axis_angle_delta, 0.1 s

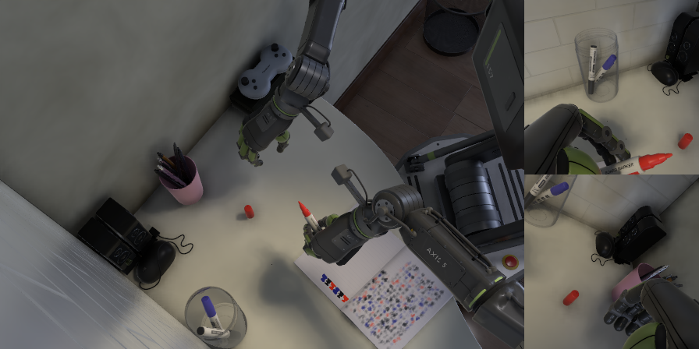R 564 32 146, -1 -1 -100, 94 34 -1, 36, tips 15 21 124, 21 72 126, 4 72 125, -12 73 122, -27 75 110. L 495 214 155, 24 -48 -85, -75 -65 15, 10, tips 12 -28 125, 28 -51 125, 9 -56 125, -10 -38 58, -21 -41 53. Camera 531 564 1259, 4 -40 -91, -99 12 -10

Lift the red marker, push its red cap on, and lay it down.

right position: 2.6 2.8 -2.8; rotation: -0.02 -0.16 0.99 4.1; gripper: 3.6; thumb: 0.0 0.0 0.0; index: 0.0 0.0 -0.1; middle: 0.0 0.0 0.0
left position: -0.2 1.1 0.9; rotation: -0.31 -0.44 -0.84 9.5; gripper: 0.0; thumb: 0.6 -3.4 -1.3; index: -0.9 1.6 -0.7; middle: -0.4 1.7 -0.9; ring: 0.0 0.0 0.0; little: 0.0 0.0 0.1
